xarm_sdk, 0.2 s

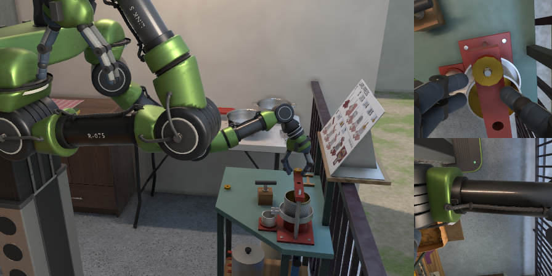R 236 -244 1569, 0 0 -100, 100 0 0, 126, tips 0 -75 146, 12 74 147, -12 74 147. L 684 477 1022, 0 0 -100, 97 -23 0, 33, tips 0 26 146, 12 -23 146, -12 -24 146. Base. Camera 631 -930 1762, -19 90 -40, 98 20 -1
right.set_servo_cartesian([236.4, -244.3, 1569.4, -179.9, 0.0, 90.0])
right.set_gripper_position(850)
right.move_thumb(0.0, -74.8, 145.6)
right.move_index(11.5, 73.6, 146.7)
right.move_middle(-11.5, 73.6, 146.7)
left.set_servo_cartesian([684.1, 476.7, 1021.6, -179.8, -0.2, 76.6])
left.set_gripper_position(221)
left.move_thumb(0.0, 26.3, 146.0)
left.move_index(11.5, -23.3, 146.2)
left.move_middle(-11.5, -23.9, 146.5)
base.move(0.0, 0.0, 0.0)

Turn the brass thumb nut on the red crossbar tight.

right.set_servo_cartesian([236.2, -245.3, 1569.3, -179.9, 0.1, 90.0])
left.set_servo_cartesian([711.6, 503.2, 1022.3, -179.7, 0.0, 76.4])
left.set_gripper_position(208)
left.move_thumb(0.0, 24.3, 145.0)
left.move_index(11.5, -23.5, 146.1)
left.move_middle(-11.5, -24.4, 146.3)
base.move(-0.4, -0.4, 0.0)
